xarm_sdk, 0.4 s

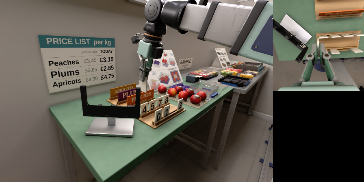R 15 -603 192, -2 -25 -97, -100 8 0, 4. Base. Camera 423 -257 321, -69 -64 -33, -69 72 3
arm.set_servo_cartesian([15.4, -603.1, 192.4, -179.8, -14.4, -94.8])
arm.set_gripper_position(36)
base.move(0.0, 0.0, 0.0)

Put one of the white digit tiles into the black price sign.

arm.set_servo_cartesian([89.6, -622.5, 196.3, -179.6, -16.3, -52.2])
arm.set_gripper_position(0)
base.move(-0.1, 0.0, 0.0)
